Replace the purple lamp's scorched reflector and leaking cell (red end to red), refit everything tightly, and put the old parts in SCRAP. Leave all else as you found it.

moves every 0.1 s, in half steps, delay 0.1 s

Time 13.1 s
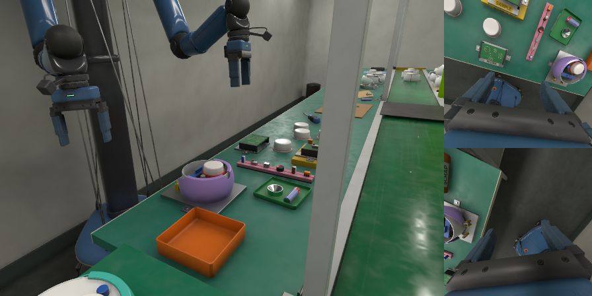C521 R416558413506599492400505494094e366510482 L516535479504599490461492408094e463505541

hold
B501499501
B503497502
B507494505
B511491507
B515487510
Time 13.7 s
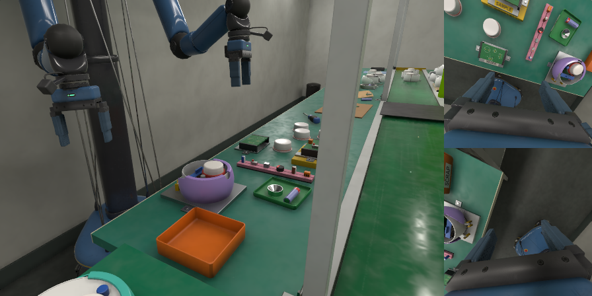C521 R417558411506599491400505493094e367510480 L516535478505599489462492408094e463505539

B518484512
B520482514
B523480515
B526478517
B528476519
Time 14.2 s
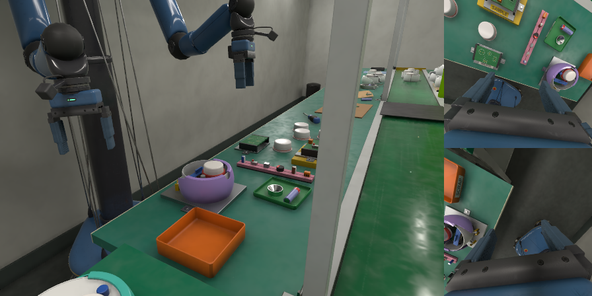C521 R424558398506599492401505488094e369510466 L519535470505599490467492406094e463505530

B530474521
B532472522
B534471523
B535470523
R500500500 L500500500 B536470524
